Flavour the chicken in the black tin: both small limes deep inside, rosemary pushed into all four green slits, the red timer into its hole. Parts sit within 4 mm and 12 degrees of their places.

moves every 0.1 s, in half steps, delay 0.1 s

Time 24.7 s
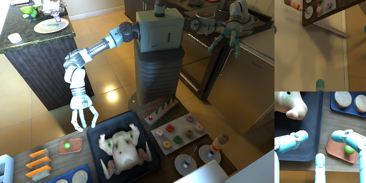C547 R436660344511578438401504487045t500469647i526515646m473515647e406639443 L617621429466558426429536561142t500582647i571459647m429459647e681628507

R408496479528492540500
R415504479526492539500
R425514478523492536500
R444532479515496525500
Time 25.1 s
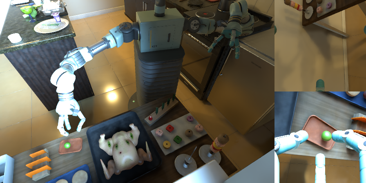C547 R420661340495587451403484481045t500469647i526515646m473515647e410631435 L617621429466558426429536561142t500582647i571459647m429459647e681628507

R461542482509498513500
R478534489
hold
hold
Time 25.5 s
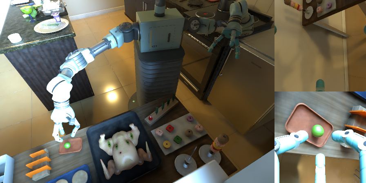C547 R413667337489589456405478478045t500469647i526515646m473515647e414631431 L617621429466558426429536561142t500582647i571459647m429459647e681628507

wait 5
R501496502
hold
hold
R500504500500492500500t500505500i496498500m504497500
R497512497500484500500
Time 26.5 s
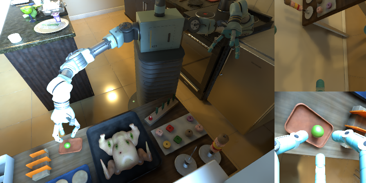C547 R413667337489589456405477478045t500469647i526515646m473515647e414631431 L617621429466558426429536561142t500582647i571459647m429459647e681628507

R493522494502472501500t500505500m504498500
R492528491502464501500t500503499i496497499m505498499
R493532489502462499500t500501500i500499500m501500500
R495534490501468498500
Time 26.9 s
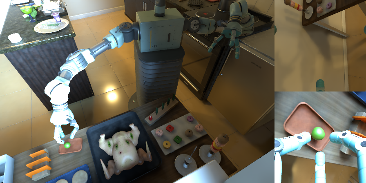C547 R413671335495589456409477465035t500475646i522513646m478513646e414632431 L617621429466558426429536561142t500582647i571459647m429459647e681628507

R497536489500478500500i501501500
R500536487
R500526492
R499512498500500500500
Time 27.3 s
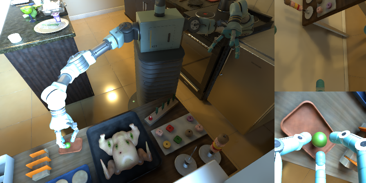C547 R412677333502590456415478452035t500475646i522513646m478513647e416634429 L617621429466558426429536561142t500582647i571459647m429459647e681628507

hold
hold
R501496502
hold
Rt500505500i494496500m504497500
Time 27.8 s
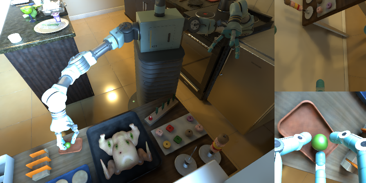C547 R412679332502590456415478452035t500475647i522513646m478513647e417635428 L617620429466558426429536561142t500582647i571459647m429459647e681628507

Ri492495500
Rt500505500i497498500m504497500
Rt500505500i496498500m504498500
Rt500502499i497499499m503499499
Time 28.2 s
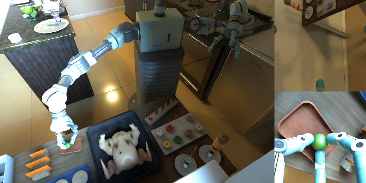C547 R412679332502590456415478452026t500479647i518510647m481511647e417635428 L617621429466558426429536561142t500582647i571459647m429459647e681628507

Rt500504498i493496497m507496497
Rt500505497i492495496m508495496
hold
R501484502
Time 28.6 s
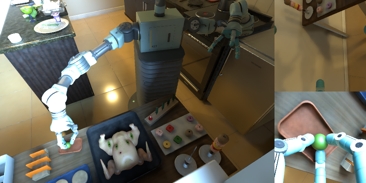C547 R412679332502590456415478452023t500480646i516509646m483510647e417635428 L617621429466558426429536561142t500582647i571459647m429459647e681628507

R501460502
R511438505497504495500e499482496
R528428512492508485500
R548432521487514475500
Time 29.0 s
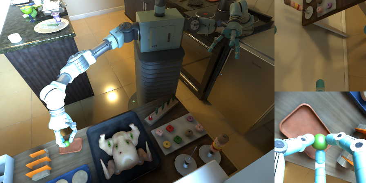C547 R413673332503589455414479453023t500480646i516509646m483510646e417633428 L617621429466559426429536561142t500582647i571459647m429459647e681628507

R565440528484518468500
R577450529482520463500
R588460533482520461500
R598470536482518463500t500506498i492496496m508496496
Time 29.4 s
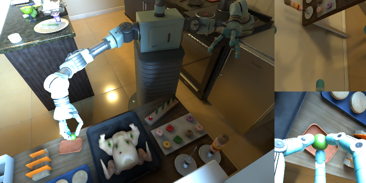C547 R424663336514583446407492464023t500480646i516509646m483510646e411634434 L617620430466558426429536561142t500582647i571459647m429459647e681628507

R611478540485518466500t500505498m507496496e483536537
R607484538485518466500i493496497e488540532
R596488535483518466500m507496497e491540531
R581490530482518463500e493542531
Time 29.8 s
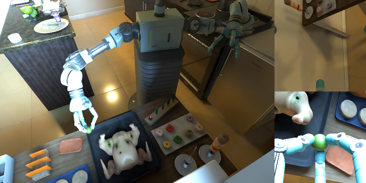C547 R443659342523574437404508474023t500480646i516509646m483510646e408639441 L617620429466558426429536561142t500582647i571459647m429459647e681628507

R575492529482520461500e495546532
R577494529482520461500e501550525
R583496531482520461500e509556519
R586502528482520463500
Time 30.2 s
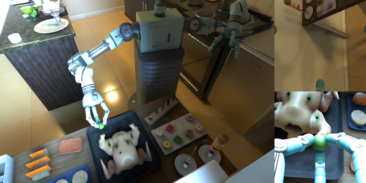C547 R456658347530561426405527484023t500480646i516509646m483510646e406647447 L617621429466558426429536561142t500582647i571459647m429459647e681628507

R584514521483518466500
R569530508487514473500
R546544493
R524540488
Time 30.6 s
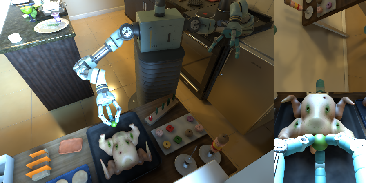C547 R470661349532548418410543490023t500480646i516509646m483510646e410658449 L617621430466558426429536561142t500582647i571459647m429459647e681628507

R509526490
hold
hold
hold
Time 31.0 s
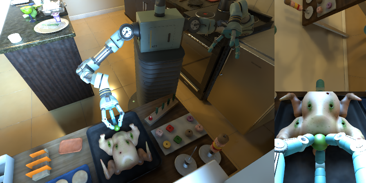C547 R472666348532547418411544490023t500480646i516509646m483510646e413663448 L617621429466558426429536561142t500582647i571459647m429459647e681628507

R498514501
R498528499500502500500
R499538498
R502534494
R502524492
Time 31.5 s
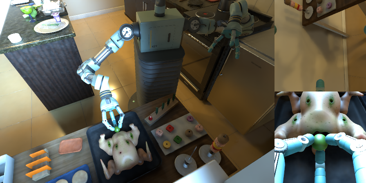C547 R472670347532547418411544491023t500480646i516509646m483510646e414665449 L617621429466558426429536561142t500582647i571459647m429459647e681628507

R503514490
R502504492
R502500494
hold
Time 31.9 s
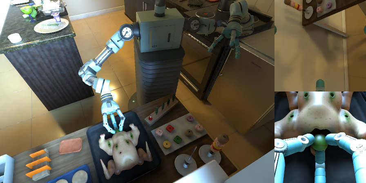C547 R472673345532547418411544491023t500480646i516509646m483510646e415667449 L617621429466558426429536561142t500582647i571459647m429459647e681628507

hold
hold
Rt500503499i495497498m505498498
Rt500501499i498499499m502499499
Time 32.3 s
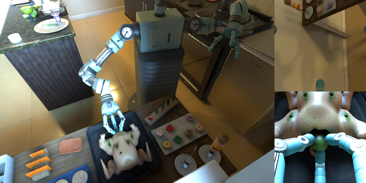C547 R472673345532547418411544491023t500480646i516509646m483510646e416668448 L617621429466558426429536561142t500582647i571459647m429459647e681628507

R499496502t500499500i501500500m499500500
Rt500498500i502501500m498501500
Rt500497500i503501500m497501500
Ri502501500
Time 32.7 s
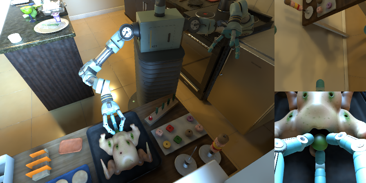C547 R472673345531547418411544491026t500479646i518510646m481511646e416668448 L617621429466558426429536561142t500582647i571459647m429459647e681628507

Rm499501500
Rt500498501i501501500
Rt500498501
hold
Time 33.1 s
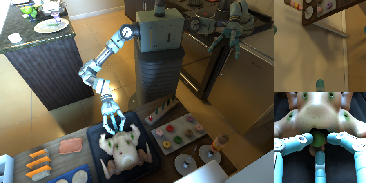C547 R472673345531547418411544491029t500477646i519511646m480512646e416668448 L617621430466558426429536561142t500582647i571459647m429459647e681628507

Rt500498500
hold
Rt500498500
hold
Rt500498501
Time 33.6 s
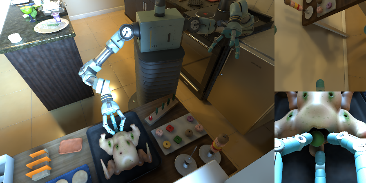C547 R472673345531547418411544491030t500477646i519511646m480512646e416668448 L617621429466558426429536561142t500582647i571459647m429459647e681628507

hold
hold
R501492504t500491501i507504501m494503500
R500486508498500499500t500489500
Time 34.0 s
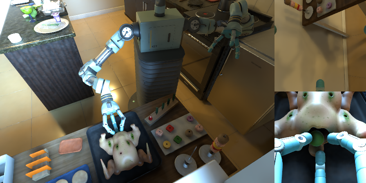C547 R472673345532547418411544491031t500476646i519511646m480512646e416668448 L617621430466558426429536561142t500582647i571459647m429459647e681628507

R498480508t500489500i506504500m494503500
R498478506496500499500t500494500i503502500
R499478502496500499500t500502500
R501480496494500498500t500504500
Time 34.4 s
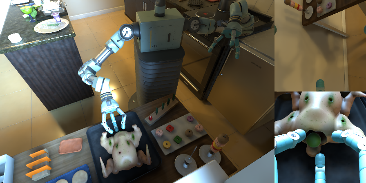C547 R472670346532546417411544490048t500465646i526515647m473515646e415667449 L617621430466558426429536561142t500582647i571459647m429459647e681628507

R503484490
R507488483t500502500
R508492479
R509494478
